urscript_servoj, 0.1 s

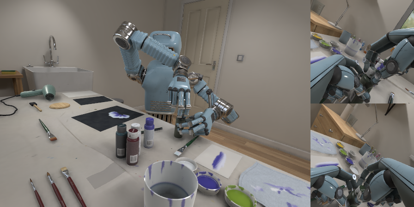R joints 147 41 -105 111 69 -77 113, 625 47 98, 8 -2 -100, 99 -14 8, 17, tips 16 71 127, 26 104 127, 7 106 127, -9 62 64, -21 61 55. L joints 41 51 -9 115 79 -41 56, 622 49 51, -20 -92 -34, -98 21 0, 27, tips 16 -69 126, 26 -113 127, 6 -113 127, -10 -64 57, -22 -63 51. Torso joints 134. Camera 1194 -71 293, -96 3 -27, 1 100 7
servoj([2.5694, 0.7193, -1.8390, 1.9385, 1.1961, -1.3501, 1.9705]) # right
rq_move(214) # right
set_thumb([0.016, 0.071, 0.127]) # right
set_index([0.026, 0.104, 0.127]) # right
set_middle([0.007, 0.106, 0.127]) # right
set_ring([-0.009, 0.062, 0.064]) # right
set_little([-0.021, 0.061, 0.055]) # right
servoj([0.7242, 0.8954, -0.1538, 2.0072, 1.3848, -0.7080, 0.9856]) # left
rq_move(191) # left
set_thumb([0.016, -0.069, 0.126]) # left
set_index([0.026, -0.113, 0.127]) # left
set_middle([0.006, -0.113, 0.127]) # left
set_ring([-0.010, -0.064, 0.057]) # left
set_little([-0.022, -0.063, 0.051]) # left
set_torso([0.134])

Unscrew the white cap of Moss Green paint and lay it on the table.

servoj([2.5116, 0.9765, -1.8537, 2.0710, 1.0231, -0.9513, 1.6237]) # right
rq_move(250) # right
set_thumb([0.018, 0.092, 0.118]) # right
set_index([0.024, 0.091, 0.124]) # right
set_middle([0.006, 0.092, 0.124]) # right
set_ring([-0.009, 0.062, 0.060]) # right
set_little([-0.021, 0.061, 0.052]) # right
servoj([0.7210, 0.8943, -0.1559, 2.0061, 1.3849, -0.7085, 0.9829]) # left
rq_move(226) # left
set_thumb([0.018, -0.086, 0.122]) # left
set_index([0.023, -0.098, 0.124]) # left
set_middle([0.006, -0.100, 0.124]) # left
set_ring([-0.010, -0.065, 0.057]) # left
set_little([-0.021, -0.063, 0.051]) # left
set_torso([0.135])
